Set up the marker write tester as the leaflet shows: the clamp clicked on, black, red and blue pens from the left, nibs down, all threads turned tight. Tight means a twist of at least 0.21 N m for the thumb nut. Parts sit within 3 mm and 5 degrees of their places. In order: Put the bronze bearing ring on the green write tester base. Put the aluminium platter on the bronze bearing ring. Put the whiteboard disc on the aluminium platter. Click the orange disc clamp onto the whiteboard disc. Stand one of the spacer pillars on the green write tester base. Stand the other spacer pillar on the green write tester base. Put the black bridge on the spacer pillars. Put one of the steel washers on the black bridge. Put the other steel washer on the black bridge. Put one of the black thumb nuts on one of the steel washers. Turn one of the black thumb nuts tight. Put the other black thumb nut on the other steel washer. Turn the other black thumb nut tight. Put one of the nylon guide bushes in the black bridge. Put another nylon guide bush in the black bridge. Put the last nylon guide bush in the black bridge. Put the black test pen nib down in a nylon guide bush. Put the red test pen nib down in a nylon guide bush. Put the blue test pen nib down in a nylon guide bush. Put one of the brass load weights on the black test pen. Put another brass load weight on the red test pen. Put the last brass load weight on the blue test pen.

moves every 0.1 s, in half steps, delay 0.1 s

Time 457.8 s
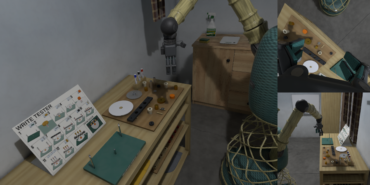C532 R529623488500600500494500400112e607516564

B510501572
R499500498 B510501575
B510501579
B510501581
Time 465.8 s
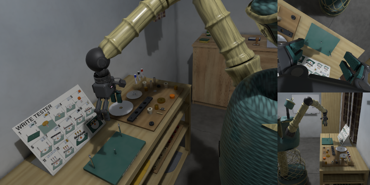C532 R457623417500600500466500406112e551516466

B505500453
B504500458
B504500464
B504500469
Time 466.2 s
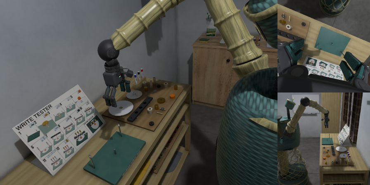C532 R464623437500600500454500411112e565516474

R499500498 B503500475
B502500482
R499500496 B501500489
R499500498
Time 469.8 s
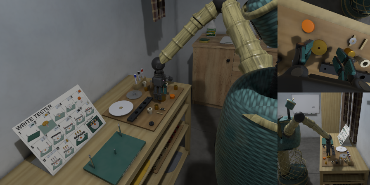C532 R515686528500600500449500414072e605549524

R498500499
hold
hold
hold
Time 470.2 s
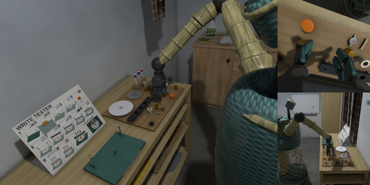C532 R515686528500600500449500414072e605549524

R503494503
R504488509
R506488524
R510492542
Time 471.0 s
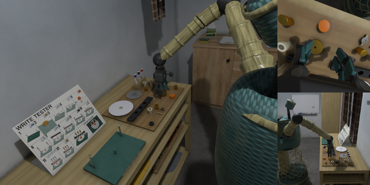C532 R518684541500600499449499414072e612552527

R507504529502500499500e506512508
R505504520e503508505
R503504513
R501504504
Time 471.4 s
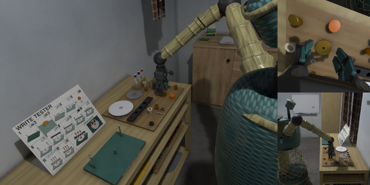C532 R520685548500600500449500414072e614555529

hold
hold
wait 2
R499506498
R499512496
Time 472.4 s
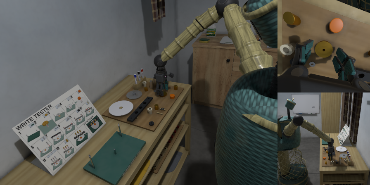C532 R520691547500600500449500414072e610557530

R501512498
R501506498
hold
hold
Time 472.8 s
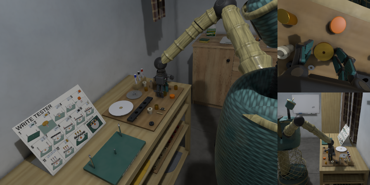C532 R520694547500600500449500414072e609558530

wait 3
R498498499
hold
hold
R501498498
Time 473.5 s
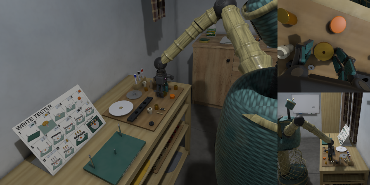C532 R519693547500600500449500414072e609558530

hold
R501498498500500500460
R501500498500500500460
R500500500500500500460
R498500499500500500460
R498498499500500500490
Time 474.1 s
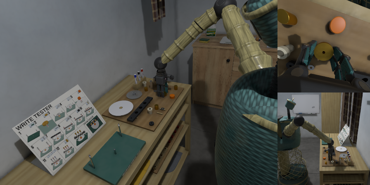C532 R520693547500600500449500414055e609558530

R501492498500500500490e510502503
R501480496500500500490
R499464489
R496454474
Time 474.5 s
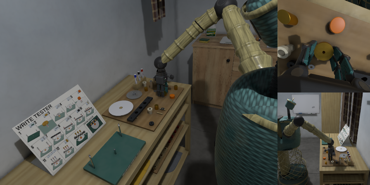C532 R520691547500600500449500414054e611556530

R488456445e503468480
R480464420e486464476
R469474405e466462471
R461478397e452464469
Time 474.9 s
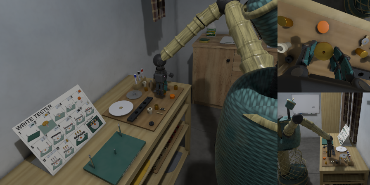C532 R517683534500600501448500414054e608548524

R455484397e442466468
R452486399e438470469
R448490399e434474468
R445490401e431476465
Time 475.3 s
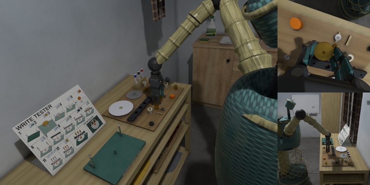C532 R507680512501600501448501414054e594541517

R443490402e427480462
R441492402e426482460
R439492403e424484457
R438492405e427488456
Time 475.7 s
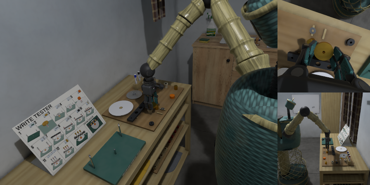C532 R495678491501600501448501414054e577537507

R438494405e425492454
R438494405e426494452
R438494407e428496452
R436496407e430500451
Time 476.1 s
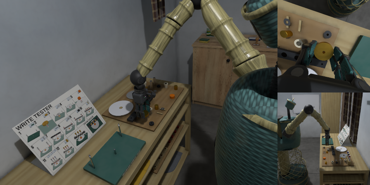C532 R482677471501600501448501414054e560535496

R436496407
R435498409498500501500
R435496409e435508448
R435498409e435512448
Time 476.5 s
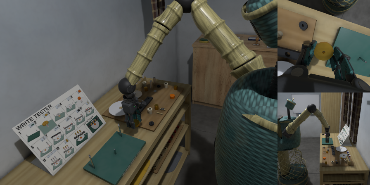C532 R468677451501600500448501414054e545536484

R437500411e438514444
R438500413e442516445
R446500424e449516451
R453500434e457514458
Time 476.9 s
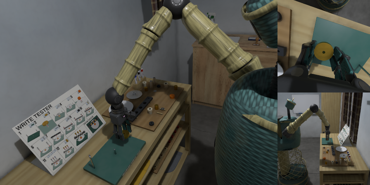C532 R457677434501600500448501414054e535539474

R463502445e466514464
R470504457e473512470
R478504467e479510478
R484504475e484508483
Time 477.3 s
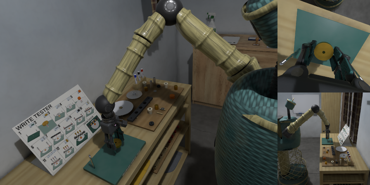C532 R448678422501600500448501414054e527542466

R491504485
R497502495
hold
R500500500
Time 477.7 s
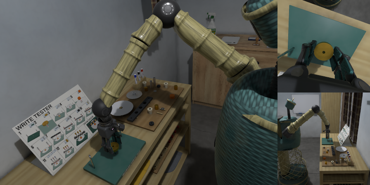C532 R446680419500600500448500414054e524543463

hold
hold
hold
R502502501
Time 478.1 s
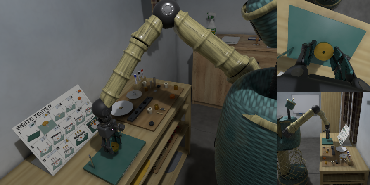C532 R445680419500600500448500414054e524543463

R503506503
R503508503
R502508501
R501508498
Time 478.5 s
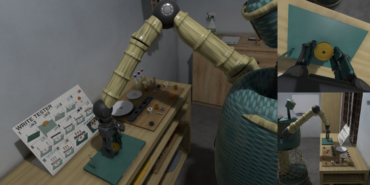C532 R446682419500600500448500414054e524544463

R501508498
R500508500
R500508500
R500510500
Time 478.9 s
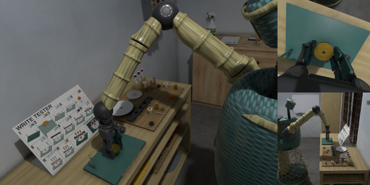C532 R446684419500600500448500414054e522545463

R500508500
R501508498
R501508498
R500508500
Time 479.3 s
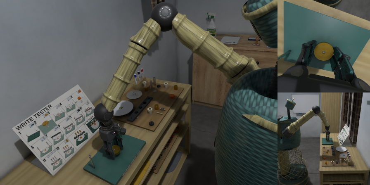C532 R446686419500600500448500414054e522546462

R500508500
R501510498
R501510498
R500508500e495508505
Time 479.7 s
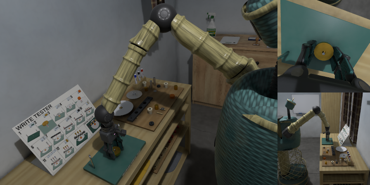C532 R446688419500600500448500414054e520547462

R500508500e496508507
R500508500
R501508498
R501504498
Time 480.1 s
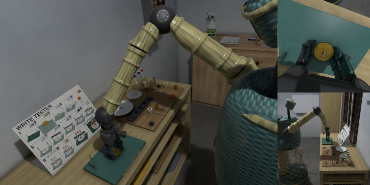C532 R446691419500600500448500414054e519548462

hold
hold
R500500500499500502513
hold
hold
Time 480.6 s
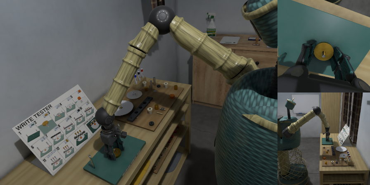C532 R446691419500600500448500414057e519548462

hold
R500496500
R501488498
R500474500
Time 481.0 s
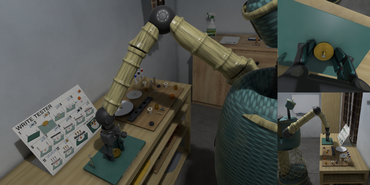C532 R446691419500600500448500414067e519548462

R501458502
R502440509e530474518
R504424518e540470527
R505416535
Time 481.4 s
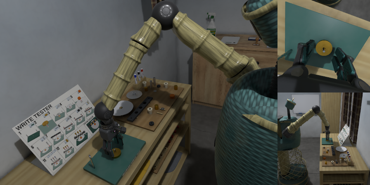C532 R446680420499600500448500414067e526542465

R509416552
R510426571
R513442586e555486558
R514460597501500498500e551498565
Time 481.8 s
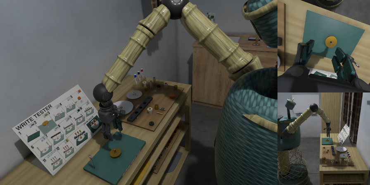C532 R448665431499600500448500414067e536536472

R516474604e550502563
R516484605e547506558
R516494605e542510554
R515502607e538514553
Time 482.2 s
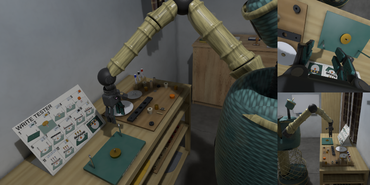C532 R451658452500600500448500414067e547536486

R516508605e536518553
R516512605e534522550
R516516605e533524548
R516520604e529526547
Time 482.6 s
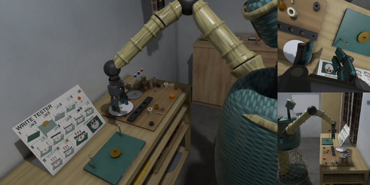C532 R455660479500600500449499414067e557542501

R516522604e528526544
R517522602e526528542
R517524602e524532542
R516526604e523534539
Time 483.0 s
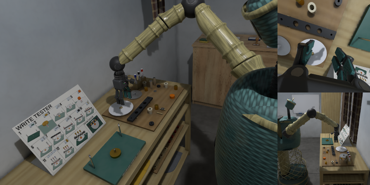C532 R458665501500600500449500414067e563549511

R516526604e521534539
R517528602e519536536
R515528601e518538536
R515528599e516538533
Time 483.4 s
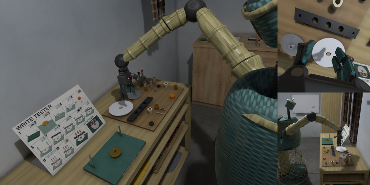C532 R462671523500600499449499414067e567557519

R516528597e513536530
R513526590e510536525
R512522580e509532521
R510518565e506526516
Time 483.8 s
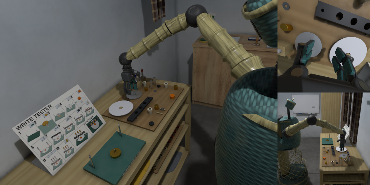C532 R465677544500600499449499414067e570565525

R509514552e505522514
R506510539e503518511
R504508530
R503508519
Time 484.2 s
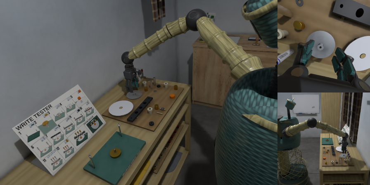C532 R466680554500600499449499414067e571569528

R502506509
R499502502
hold
hold
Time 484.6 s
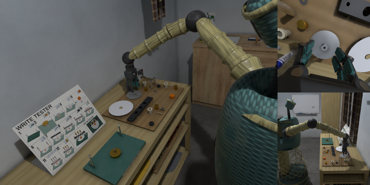C532 R467681557500600500449500414067e570570528

R501500498
hold
R501502498500500500471
R499508496
R499520496
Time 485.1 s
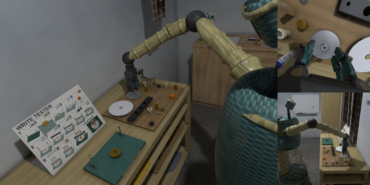C532 R467682557500600500449500414053e570570528

R499532496
R499536496
R501530498
R501520498
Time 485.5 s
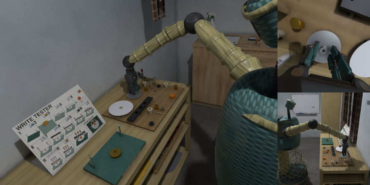C532 R467689556500600500449500414038e568573529

R500512500
hold
hold
R501500498
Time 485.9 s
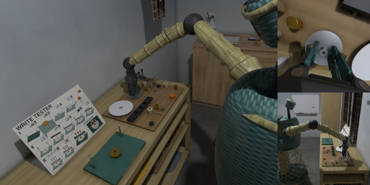C532 R467691556500600500449500414038e567574529

hold
hold
R500498500500500500462
hold
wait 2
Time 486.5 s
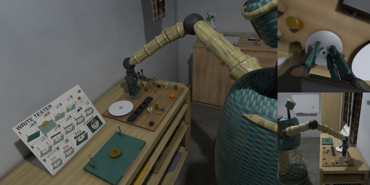C532 R467691556500600500449500414020e568574529

R501500498
hold
R501496498
R501488498e506498502
R499474498e508492500
R499456496e511482497
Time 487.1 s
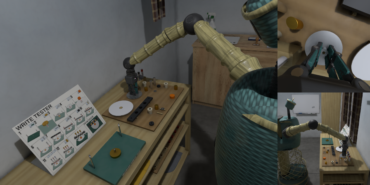C532 R467690556500600500449500414020e569573529

R497440481e511470490
R493432457e511456482
R488434435e504452476
R486440418e499452473
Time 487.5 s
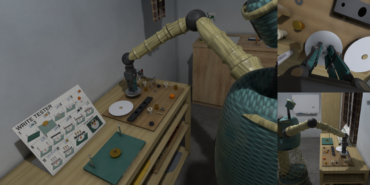C532 R466678550499600500449500414020e571565525

R485450407e495454472
R485458401e492456469
R485466399e486460467
R486470397e484464467
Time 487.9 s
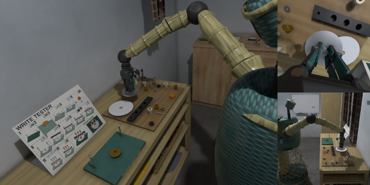C532 R463669533500600500449500414020e570557520

R484470396e481464464
R484474396e479466463
R482476394e475468462
R482480394e473470462
